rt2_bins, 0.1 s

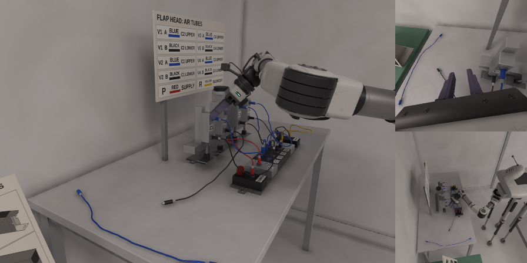R 832 -22 1096, 63 29 -72, 43 -90 0, 28. Base. Camera 426 776 1300, 49 -83 -28, -86 -51 1

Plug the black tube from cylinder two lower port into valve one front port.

0 129 145 120 128 127 138 191 128 128 128
